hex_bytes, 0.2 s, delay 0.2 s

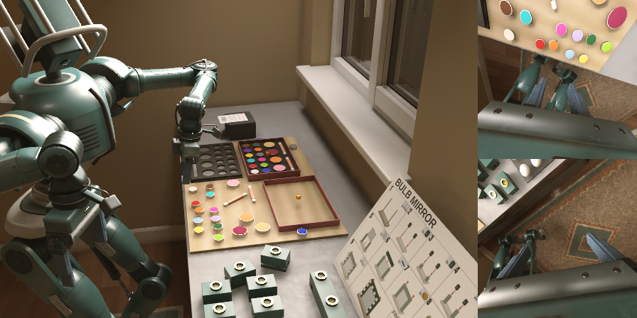R -293 559 681, 0 100 0, -21 0 -98, 110. L -180 712 1223, -17 98 -4, 23 0 -97, 42. Base. Camera 878, -2 48 88, 100 3 0

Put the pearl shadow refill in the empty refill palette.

8008008008008008000008E361B8FF7AE75B6869F4800800800
